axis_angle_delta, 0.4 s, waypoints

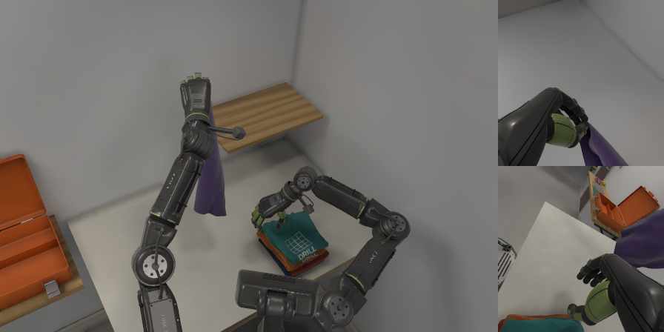R 412 -290 224, 0 -1 -100, 34 94 -1, 46, tips 15 17 125, 21 77 125, 4 77 125, -13 78 122, -28 80 109. L 602 -153 701, 78 -41 -47, -42 22 -88, 0, tips 16 -45 121, 21 -58 125, 5 -58 124, -13 -54 122, -28 -56 109. Base. Camera -324 329 1429, 59 -41 -70, -54 -84 5

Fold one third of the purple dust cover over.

right position: 1.1 -0.1 1.5; rotation: 0.95 -0.30 0.09 4.7; gripper: 6.0; thumb: 0.1 -0.7 0.0; index: 0.0 0.7 0.0; middle: 0.0 0.7 0.0; ring: 0.0 0.7 0.0; little: 0.1 0.7 0.0
left position: -1.3 0.8 -1.0; rotation: 0.10 0.09 -0.99 8.0; thumb: 0.1 -0.9 -0.4; index: -0.1 0.9 -0.3; middle: -0.1 0.1 0.0; ring: 0.0 -0.1 0.0; little: 0.0 -0.1 0.0
base: 0.0 0.0 0.0
